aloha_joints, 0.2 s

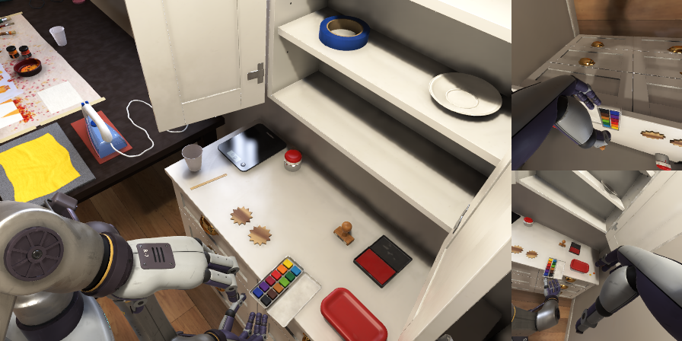R joints -55 -1 74 -44 99 46, 334 -205 530, 0 0 -100, 99 -14 0, 106, tips 16 -12 136, 28 115 137, 5 116 138, -18 116 134. L joints -53 61 113 -95 57 12, 483 -105 57, 77 61 -17, -22 51 83, 56, tips 17 -15 137, 26 -87 138, 6 -88 138, -15 -88 134. Camera 317 -455 1043, 31 58 -75, 88 -47 0
[-0.932, 1.061, 1.964, -1.656, 0.989, 0.215, 0.53, 0.017, -0.015, 0.137, 0.026, -0.087, 0.138, 0.006, -0.088, 0.138, -0.015, -0.088, 0.134, -0.960, -0.014, 1.289, -0.772, 1.730, 0.794, 1.00, 0.016, -0.012, 0.136, 0.028, 0.115, 0.137, 0.005, 0.116, 0.138, -0.018, 0.116, 0.134]

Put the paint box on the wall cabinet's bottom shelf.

[-0.912, 1.081, 2.025, -1.762, 0.998, 0.083, 0.53, 0.017, -0.015, 0.137, 0.026, -0.087, 0.138, 0.005, -0.088, 0.137, -0.015, -0.088, 0.134, -0.960, -0.014, 1.289, -0.773, 1.729, 0.794, 1.00, 0.016, -0.012, 0.136, 0.028, 0.115, 0.137, 0.005, 0.116, 0.138, -0.018, 0.116, 0.134]
